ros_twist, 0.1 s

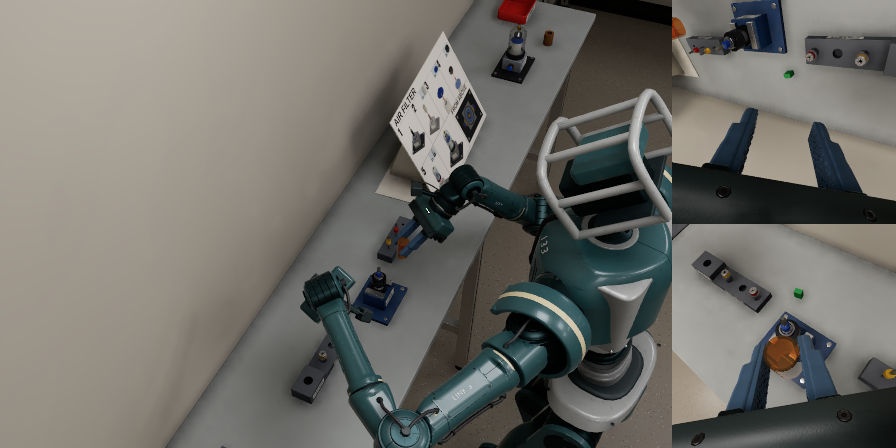R 445 56 178, 38 61 -70, 85 -52 0, 27. L 459 300 236, 33 -46 -82, 19 89 -42, 48. Base. Camera -209 1053 1549, 44 -52 -74, -79 -61 -5

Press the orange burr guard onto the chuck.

right_twist: {linear: {x: 0.094, y: 0.146, z: -0.015}, angular: {x: 0.00, y: 0.00, z: 0.00}}
right_gripper: {position: 0.000}
left_twist: {linear: {x: 0.000, y: 0.000, z: 0.000}, angular: {x: 0.00, y: 0.00, z: 0.00}}
left_gripper: {position: 0.048}
cmd_vel: {linear: {x: 0.000, y: 0.000}, angular: {z: 0.00}}
